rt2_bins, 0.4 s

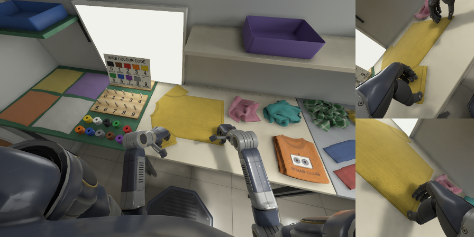R 457 -149 776, 0 0 -100, 99 17 0, 37, tips 15 21 124, 21 73 125, 4 73 125, -12 74 122, -27 75 109. L 371 145 777, 0 0 -100, -92 39 0, 37, tips 15 -21 124, 21 -73 125, 4 -73 125, -12 -74 122, -27 -76 109. Base. Head 11 55. Camera 103 14 1411, 56 11 -82, 20 -98 0

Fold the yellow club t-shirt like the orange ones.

0 128 128 127 128 129 128 157 128 128 128 128 128 128 128 128 128 128 128 128 128 128 128 128 128 126 128 128 121 157 128 128 128 128 128 128 128 128 128 128 128 128 128 128 128 128 128 128 128 128
